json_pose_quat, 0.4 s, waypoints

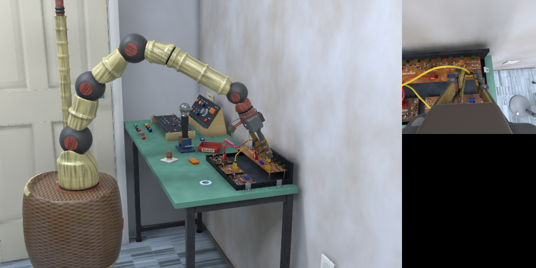R 782 -96 117, 47 8 -88, 18 -98 1, 21. Base. Camera 343 -1860 707, 10 96 -27, 99 -10 0
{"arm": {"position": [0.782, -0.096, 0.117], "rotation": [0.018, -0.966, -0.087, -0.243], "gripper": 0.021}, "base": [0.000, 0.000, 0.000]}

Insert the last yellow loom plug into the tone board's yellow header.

{"arm": {"position": [0.780, -0.096, 0.109], "rotation": [0.019, -0.965, -0.085, -0.246], "gripper": 0.000}}
